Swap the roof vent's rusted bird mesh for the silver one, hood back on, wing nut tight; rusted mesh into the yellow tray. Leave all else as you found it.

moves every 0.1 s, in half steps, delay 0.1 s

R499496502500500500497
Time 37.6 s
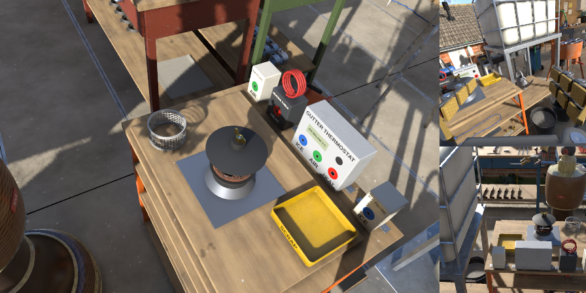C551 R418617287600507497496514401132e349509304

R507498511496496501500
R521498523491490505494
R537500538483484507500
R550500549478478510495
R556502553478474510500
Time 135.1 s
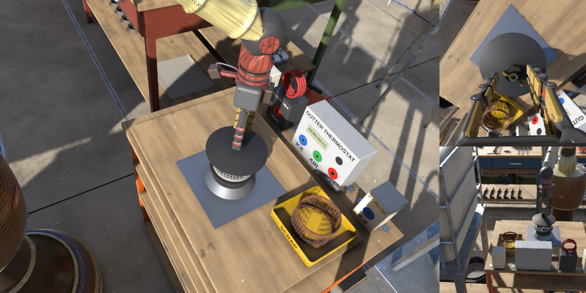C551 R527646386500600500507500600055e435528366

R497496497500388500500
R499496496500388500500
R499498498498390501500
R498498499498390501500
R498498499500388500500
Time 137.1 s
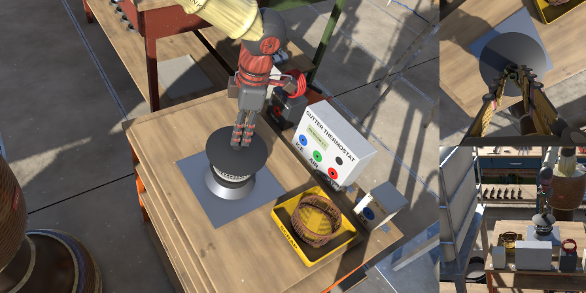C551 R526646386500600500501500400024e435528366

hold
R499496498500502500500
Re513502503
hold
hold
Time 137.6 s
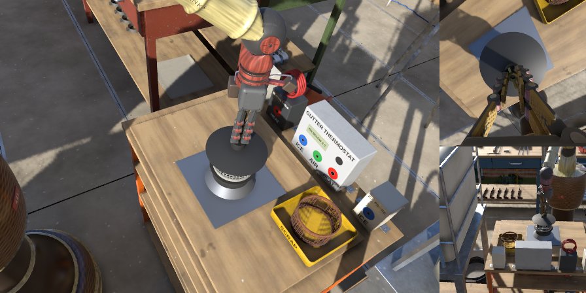C551 R526647386500600500500500400015e435528366

R499496496500546500500
R499496496500592500500
R499496496500610500500
R499496496500612500500
R499496496500612500500
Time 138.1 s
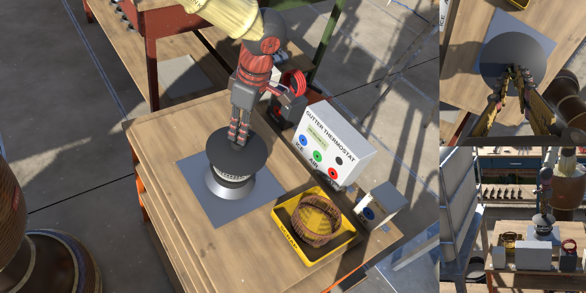C551 R527647386500600500440500420015e435528366

R499496496500612500500
R498496494500612500500
R498496494500612500500
R497496495500612500500
R497496495500612500500
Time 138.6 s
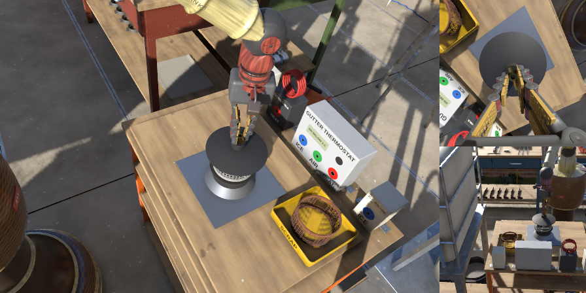C551 R527647386500600500403500522015e435528366

R497496495500612500500
R497496495500612500500
R497496495500610500500
R495496495500610500500
R495496495500612500500
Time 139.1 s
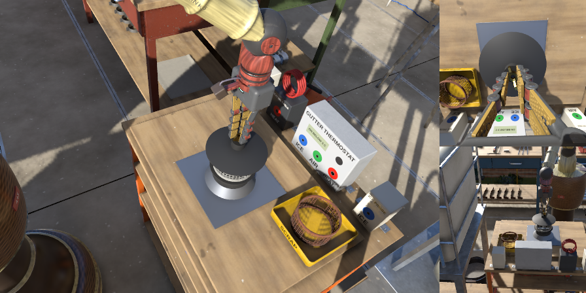C551 R527647386500600500460500592015e435528366

R495496495500612500500
R495496497500612500500
R495496497500612500500
R495496497500612500500
R495496497500612500500
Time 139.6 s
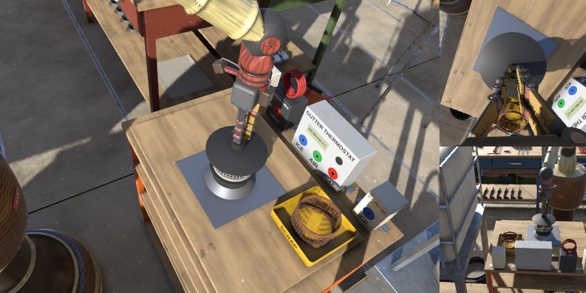C551 R527647386500600500560500580015e435528366

R495496497500612500500
R495496497500612500500
R496496499500612500500
R498496499500610500500
R498496499500610500500
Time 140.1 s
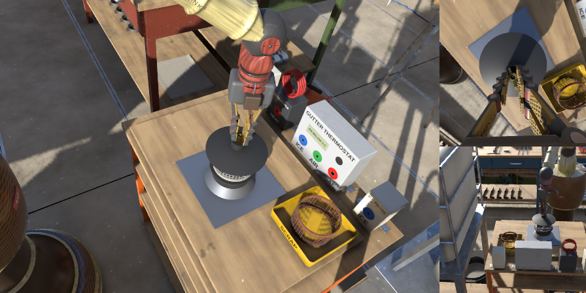C551 R527647386500600500599500489015e435528366

R498496499499612498500
R498496499499612498500
R498496499500604500539
R498496499500564500500
R499496498499524498500
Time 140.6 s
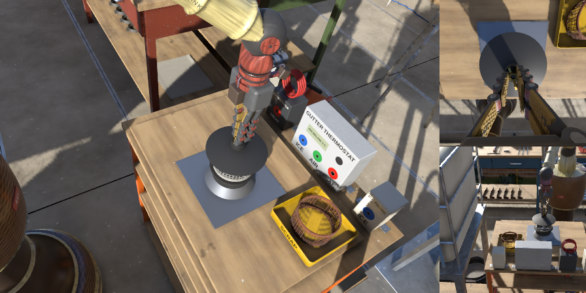C551 R526647386500600500546500411015e435529366

hold
hold
hold
hold
R497496497
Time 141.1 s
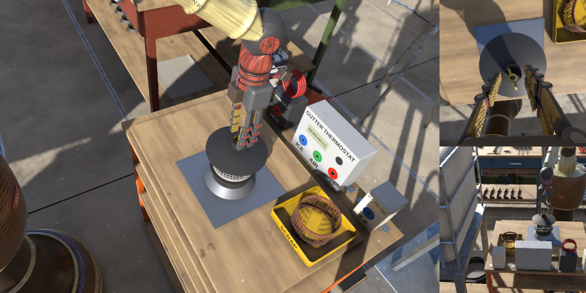C551 R527647386500600500542500409054e435529366

R497496497500492500500
R497496497500454500500
R498496499500412500500
R498496499500392500500
R498496499501388502500
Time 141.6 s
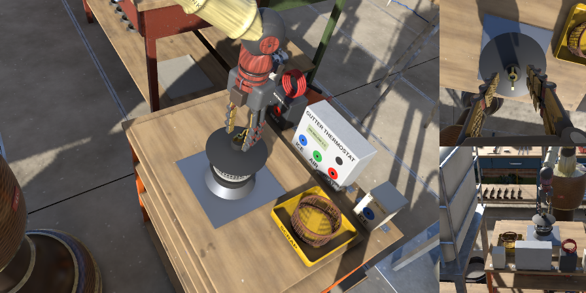C551 R527647386500600500583500444054e435528366

R497498497501388502500
R497498497500390500500
R497496497500390500500
R498494499500390500500
R499496498500390500500
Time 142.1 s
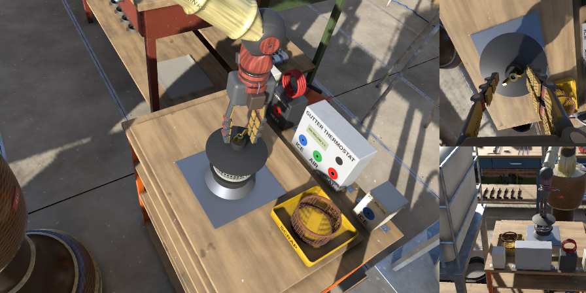C551 R526647386500600500590500544054e435529366

R499498496500388500500
R499498496500388500500
R497496497500390500500
R498496499500390500500
R499496498500388500500
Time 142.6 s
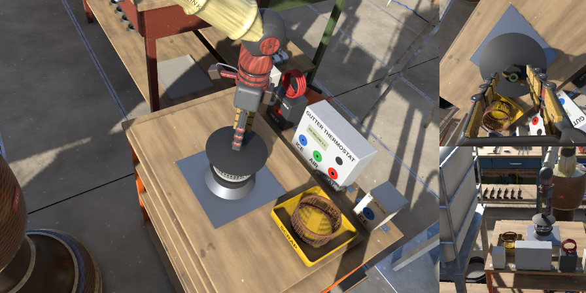C551 R526647386500600500507500600054e435529366

R499496498500388500500
R499496498500390500500
R498496499500390500500
R498498499500390500500
R498498499500390500500
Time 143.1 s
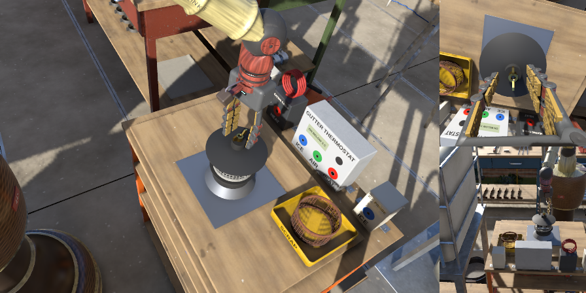C551 R527647386500600500417500556054e435529366

R498496499500388500500
R498496499500388500500
R498496499500390500500
R498496499500390500500
R499496498500388500500
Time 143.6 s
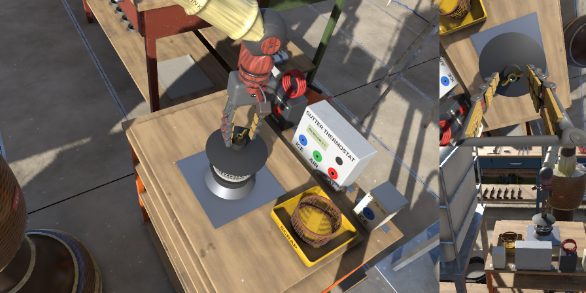C551 R527647386500600500406500467054e435529366

R498496499500388500500
R498496499500390500460
R497496497500390500460
R497496497502396499460
R498498499502436499500
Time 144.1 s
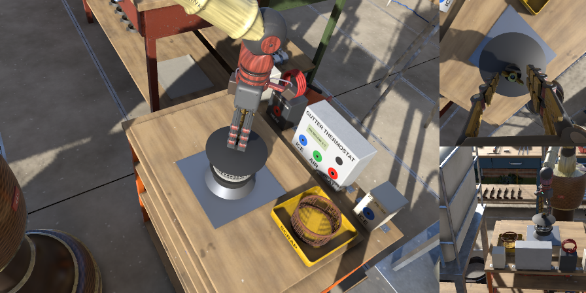C551 R527647386500600500481500402053e435529366

R498498499500478500460
R498496499500496500460
R498496499500500500466
Re515496502
R500496500
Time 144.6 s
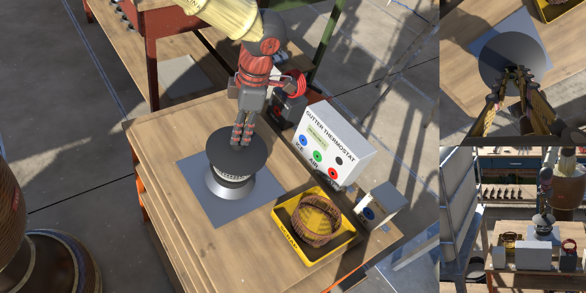C551 R526647386500600500501500400017e435529366

R499496498499508498500
R499496498499548498500
R499496498502590499500
R499496496502608499500
R499496496500610500500
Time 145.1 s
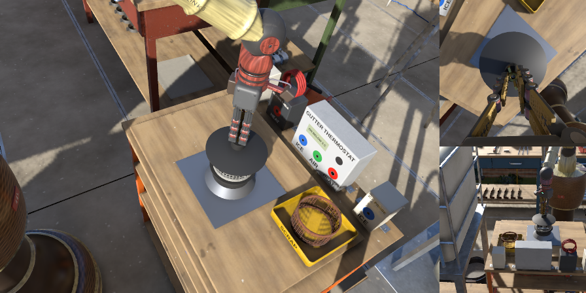C551 R526647386500600500457500410016e435529366

R499496496500610500500
R499496496500612500500
R498496494500612500500
R498496494500612500500
R498496494500612500500
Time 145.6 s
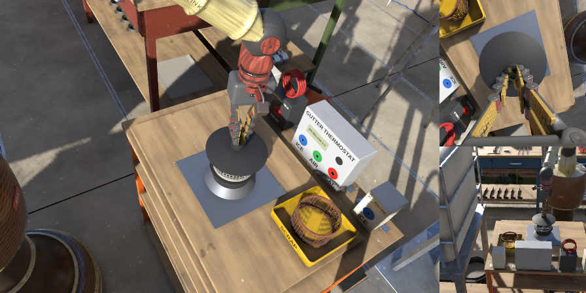C551 R527647386500600500400500491015e435529366

R497496495500610500500
R497496495500610500500
R497496495500612500500
R497496495500612500500
R495496495500612500500
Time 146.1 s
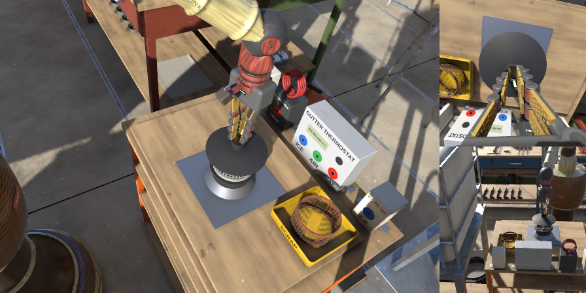C551 R527647386500600500442500582015e435529366

R495496495500612500500
R495496495500610500500
R495496495500610500500
R495496497500612500500
R495496497500612500500
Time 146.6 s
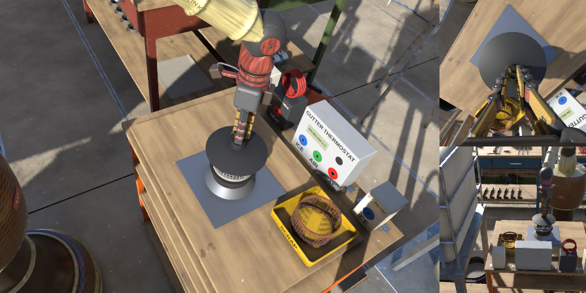C551 R527647386500600500542500591015e435529366

R495496497500612500500
R495496497500612500500
R496496499500610500500
R496496499500610500500
R496496499500612500500
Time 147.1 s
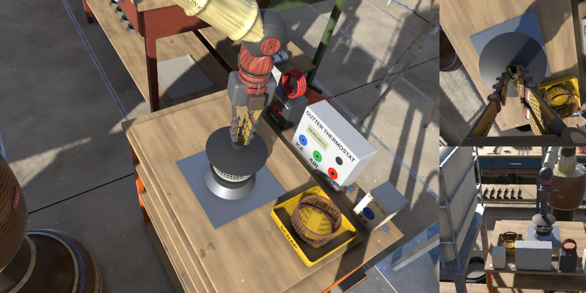C551 R527647386500600500600500510015e435529366

R498496499499612498500
R498496499499612498500
R498496499499612498500
R498496499500604500539
R499496498500564500500
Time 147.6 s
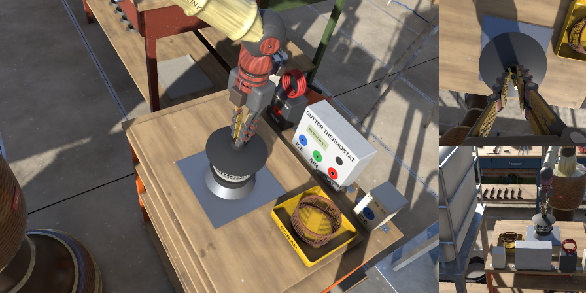C551 R526647386499600500551500414015e435530366

R499496498499522498500
hold
hold
R498496499500500500500
hold
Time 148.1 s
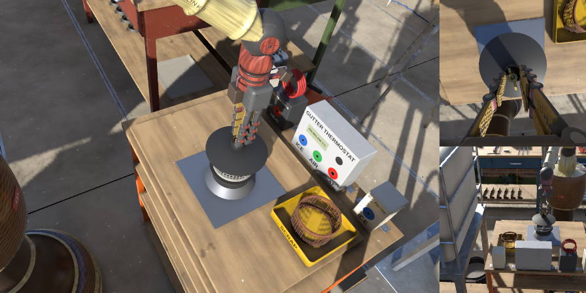C551 R527647386500600500542500409035e435530366

R497496497
hold
hold
R498496499500492500500
R498496499500454500500
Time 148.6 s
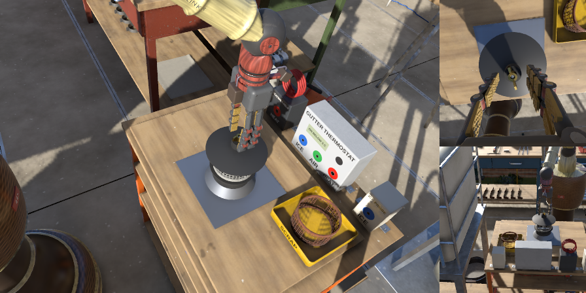C551 R527647386500600500543500410055e435529366

R498498499500412500500
R497498497500392500500
R497496497500390500500
R497496497500390500500
R498496499500388500500
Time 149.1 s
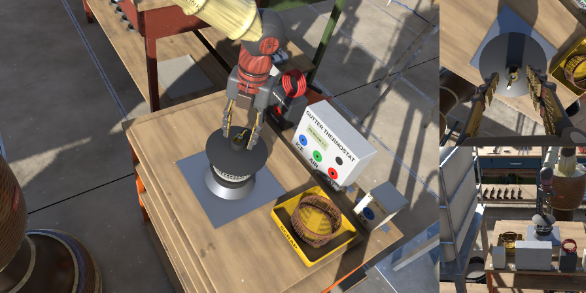C551 R526647386500600500596500473055e435529366

R499498498501388502500
R499496496501390502500
R499498496500390500500
R497496497500390500500
R498496499500390500500
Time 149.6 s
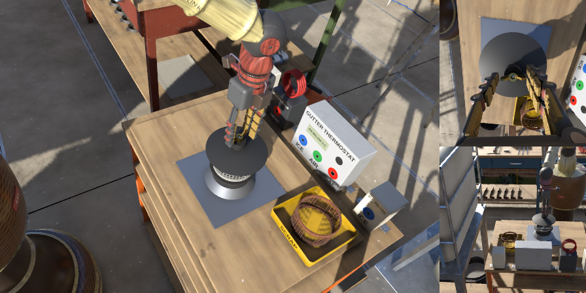C551 R527647386500600500564500577055e435530366

R498496499500388500500
R498496499500388500500
R499496496500390500500
R499496496500390500500
R498498499500388500500
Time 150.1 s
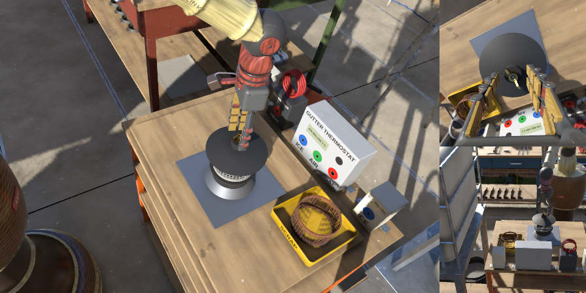C551 R527647386500600500466500594055e435530366

R498498499500388500500
R499496498500390500500
R499496498500390500500
R498496499500390500500
R498496499500390500500
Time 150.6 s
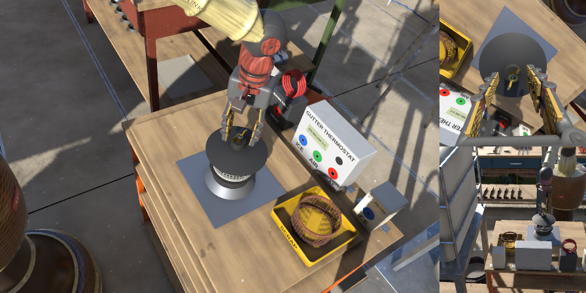C551 R527647386500600500402500518055e435530366

R498496499500388500500
R498496499500388500500
R498496499500390500500
R498496499500390500500
R498496499500388500460
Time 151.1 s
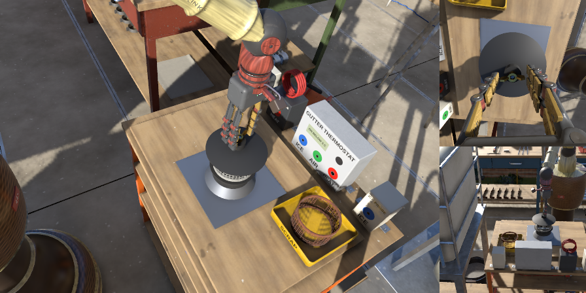C551 R527647386500600500435499424055e435530366

R498496499502388499460
R498496499502398499460
R497498497500436500500
hold
hold
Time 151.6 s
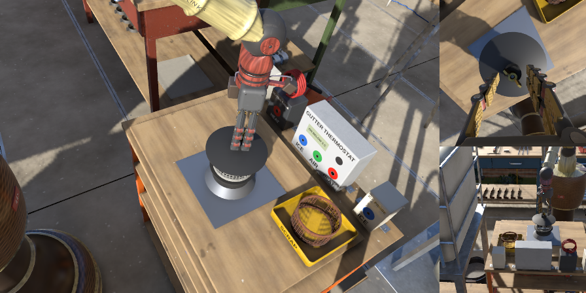C551 R526647386500600500500500400048e435530366

R499496498500500500460
R498496499500500500460
R498496499
hold
hold
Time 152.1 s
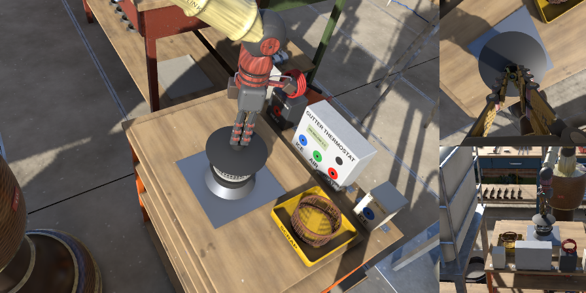C551 R526647386499600500500500400017e435530366

hold
R499494498501546498500
R501494498499592498500
R501494498499610498500
R501494496499612498500
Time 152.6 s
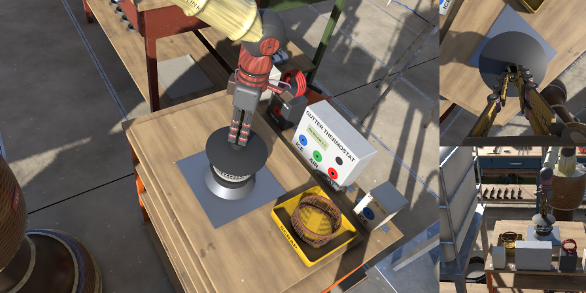C551 R526647386500600500449500414016e435530366

R501494496500612500500
R501494496500612500500
R500494494499612498500
R498494494499612498500
R498494494500612500500
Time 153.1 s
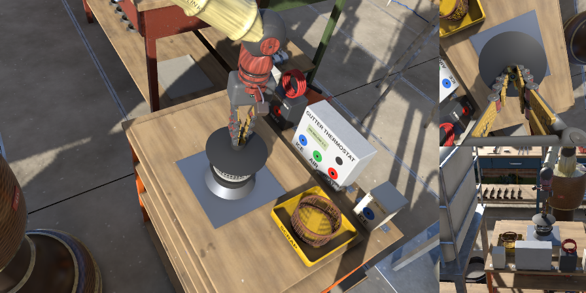C551 R527647386500600500400500491016e435530366

R498494494500612500500
R496494493500612500500
R496494493500612500500
R496494493500612500500
R494496493500612500500
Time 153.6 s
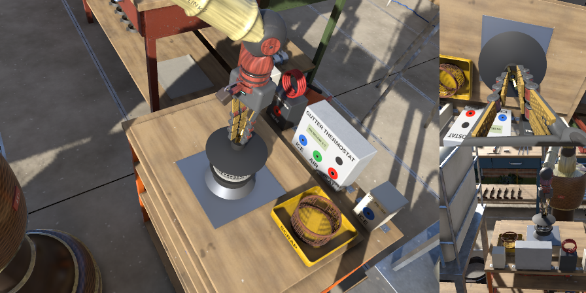C551 R527647386500600500451500587016e435530366

R494496493500612500500
R495496495500612500500
R495494495500612500500
R493494496500612500500
R493494498500612500500
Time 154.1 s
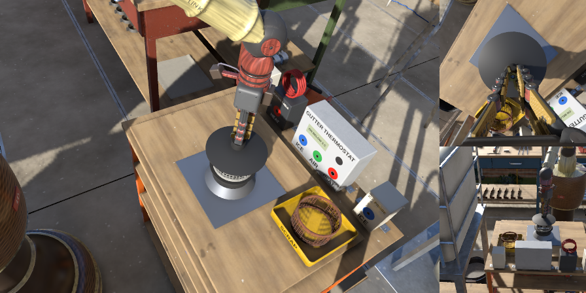C551 R527647386500600500542500591016e435530366

R493494498500610500500
R493494498500610500500
R496494499500612500500
R496494499500612500500
R496494499500612500500
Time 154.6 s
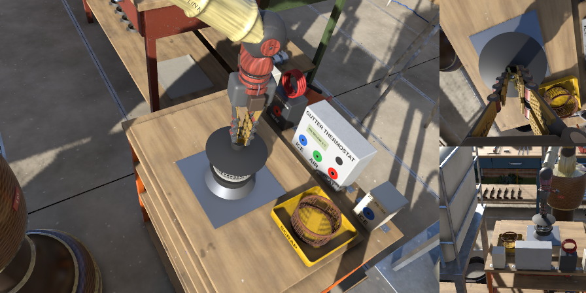C551 R527648386500600500600500499016e435530366

R496494499500612500500
R498494501500612500500
R498494501500612500500
R498494501499604498539
R500494500499564498500
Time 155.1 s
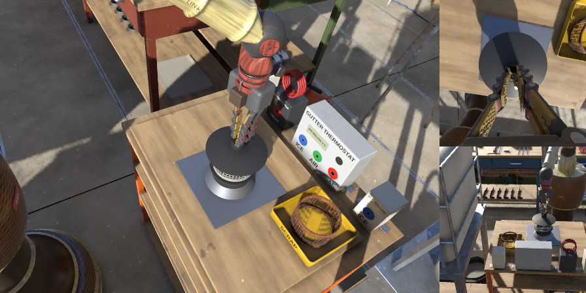C551 R526648386500600500559500419016e435530366

R500494500500524500500
R498496499500504500500
hold
R497498497
hold
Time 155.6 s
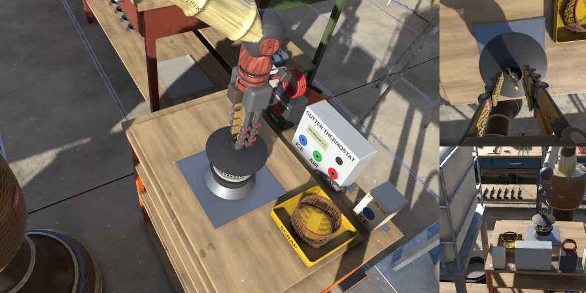C551 R526647386500600500542500409042e435530366

hold
R498496499500492500500
R498496499500454500500
R498496499500412500500
R497498497500394500500
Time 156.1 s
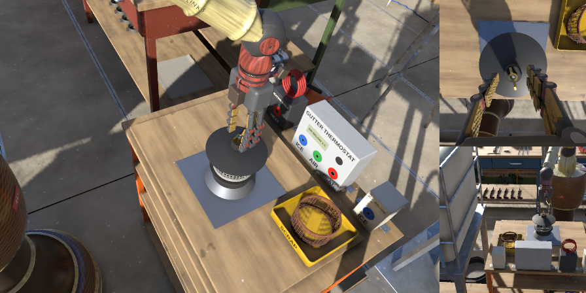C551 R527647386500600500562500422055e435530366

R497498497500390500500
R497496497500390500500
R499496496500390500500
R499496496500390500500
R499496498500390500500
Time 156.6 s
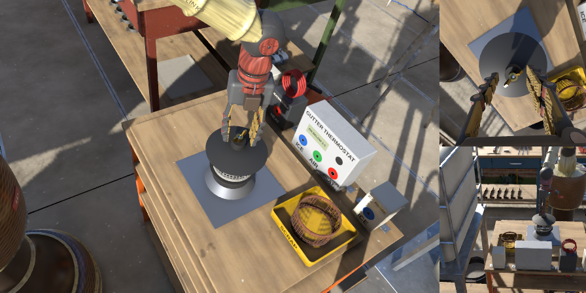C551 R527647386500600500597500524055e435530366

R498496499500390500500
R498496499500390500500
R497496497500390500500
R499496496500390500500
R499498498500390500500
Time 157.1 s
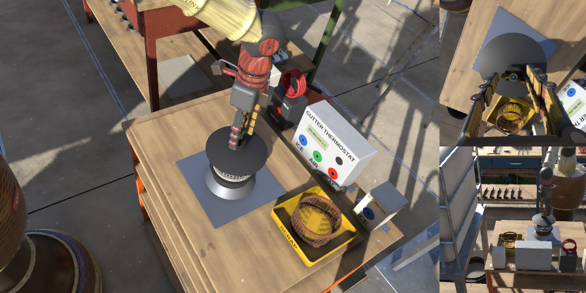C551 R526647386500600500529500596055e434530365

R499498498498390501460
R498496499498390501460
R498496499500398500460
R497496497500436500500
R497498497500478500460
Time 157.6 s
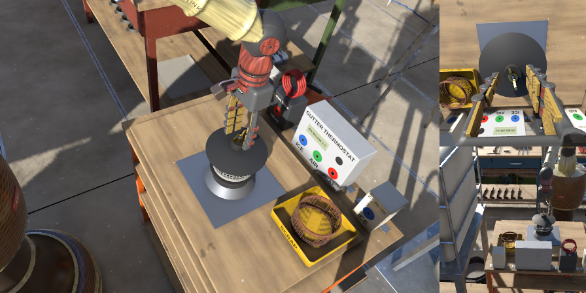C551 R527647386500600500444500583046e435530366

R498496499500498500460
R498496499500500500463
hold
hold
hold
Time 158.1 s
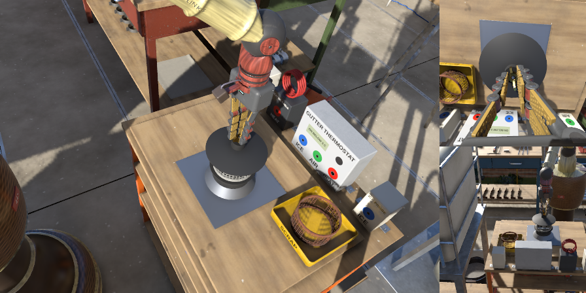C551 R527647386500600500442500582016e435530366

hold
R498498499502538499500
R498498499502574499500
R498498499500576500500
R499496498500562500500
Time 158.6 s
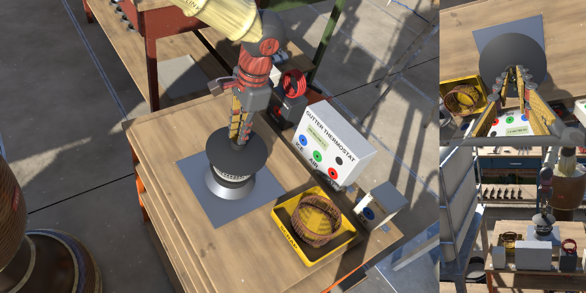C551 R527647386500600500479500598015e435530366

R499496496500556500500
R499496496500556500500
R499496496502558499500
R497496497502558499500
R497496497499558498500
